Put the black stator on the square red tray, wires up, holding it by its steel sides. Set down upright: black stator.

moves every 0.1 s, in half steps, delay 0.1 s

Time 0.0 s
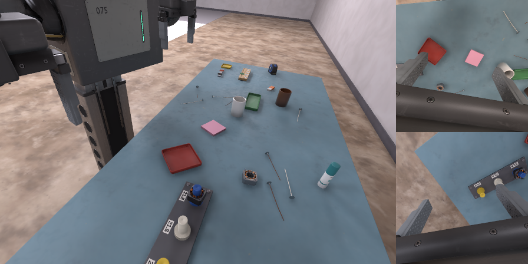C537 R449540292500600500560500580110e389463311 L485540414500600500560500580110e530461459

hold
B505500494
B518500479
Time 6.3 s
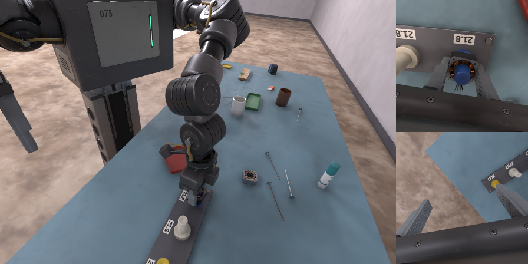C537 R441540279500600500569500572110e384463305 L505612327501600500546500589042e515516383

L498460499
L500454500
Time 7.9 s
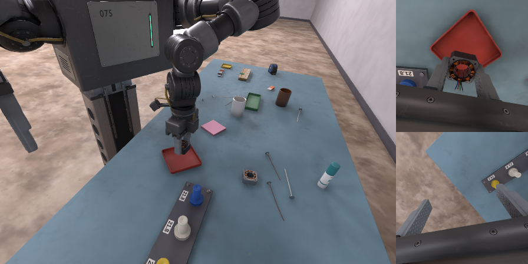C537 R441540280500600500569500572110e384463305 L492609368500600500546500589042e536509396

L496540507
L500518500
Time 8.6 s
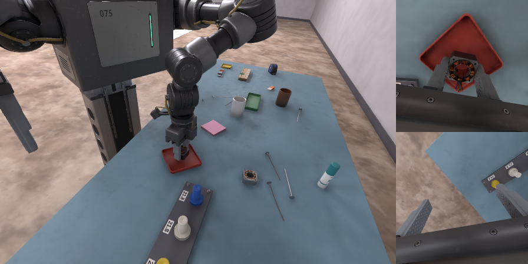C537 R441540279500600500569500572110e384463305 L492615369500600500546500589042e536513395

L500500500
L499504502
L499508502
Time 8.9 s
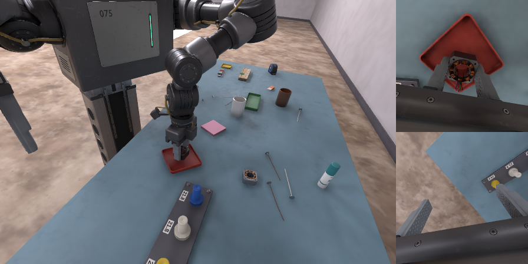C537 R441540279500600500569500572110e384463305 L492615369500600500546500589042e536514395

L500510500
L500510500
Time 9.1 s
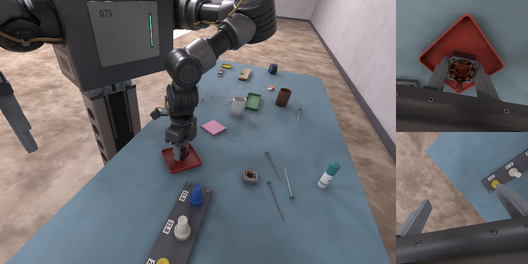C537 R441540279500600500569500572110e384463305 L492616369500600500546500589042e536515395

L500510500
L500510500
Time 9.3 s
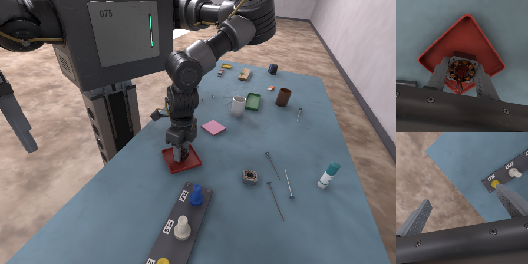C537 R441540279500600500569500572110e384463305 L492617369500600500546500589042e536516395

L500510500
L499510502
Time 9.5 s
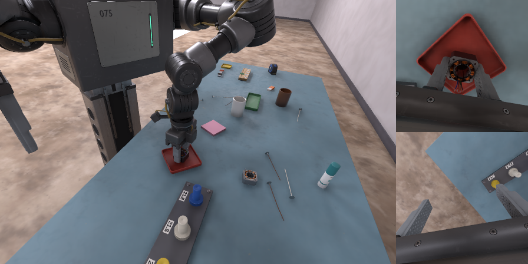C537 R441540279500600500569500572110e384463305 L492618369500600500546500589042e536516394

L499510502
L500498500
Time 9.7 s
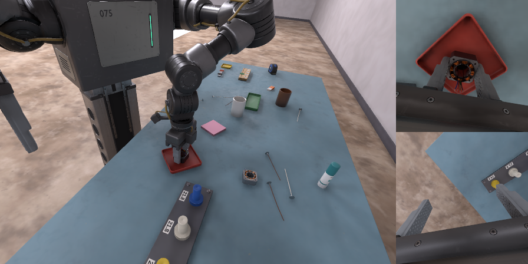C537 R441540280500600500569500572110e384463305 L492619368500600500546500589042e536517394

hold
hold
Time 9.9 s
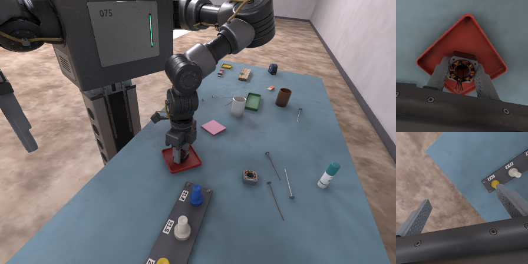C537 R441540279500600500569500572110e384463305 L492618368500600500546500589042e536516394

hold
hold
hold
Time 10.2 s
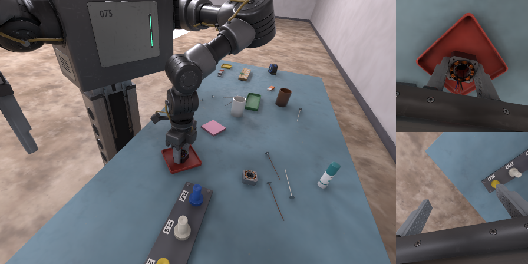C537 R441540279500600500569500572110e384463305 L492619368500600500546500589042e536516394

L500500503500500500520
hold
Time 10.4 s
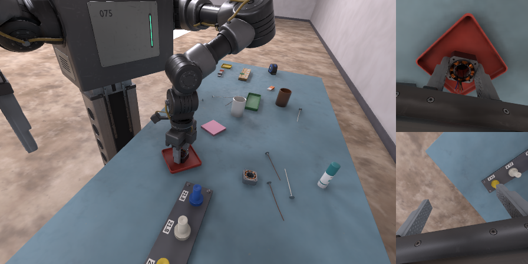C537 R441540279500600500569500572110e384463305 L492619368500600500546500589042e536517394

hold
L500500500
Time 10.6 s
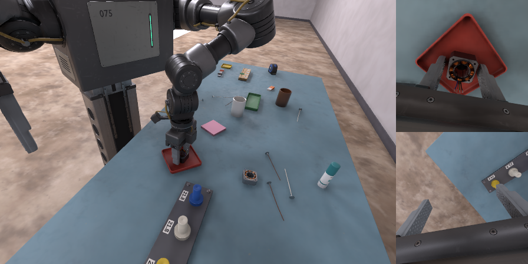C537 R441540279500600500569500572110e384463305 L492619369500600500546500589062e536517394

hold
hold
L500490500500502500504
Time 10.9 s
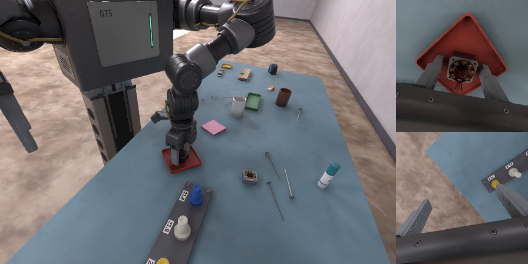C537 R441540279500600500569500572110e384463305 L492619369500600500546500589062e536517394

L500474500
L500446500500500500514
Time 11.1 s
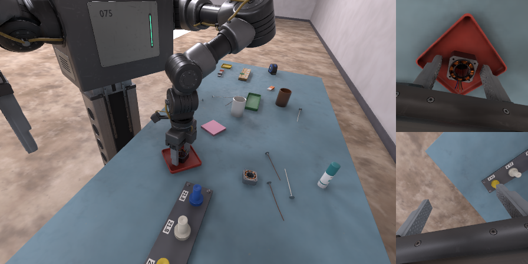C537 R441540279500600500569500572110e384463305 L492617369500600500546500589066e536515395

L500418500
L500398500500500500516
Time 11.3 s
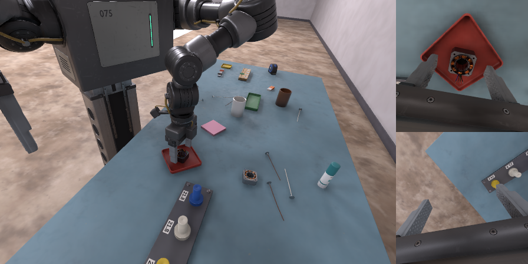C537 R441540279500600500569500572110e384463305 L492609369500600500546500589080e537509396

L502392501
L499406502
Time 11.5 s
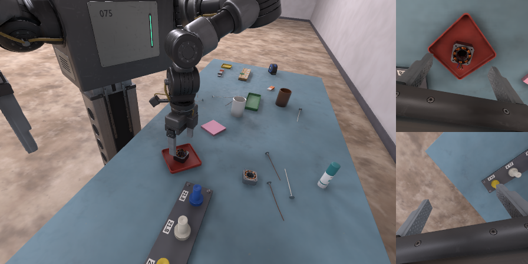C537 R441540279500600500569500572110e384463305 L492599369500600500546500589095e537501398

L502426501
L500456500
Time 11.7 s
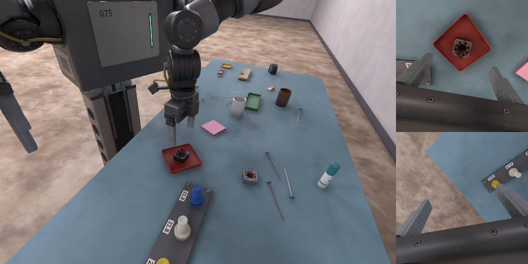C537 R441540280500600500569500572110e384463305 L492591369500600500546500589095e537495400

L500480500
hold
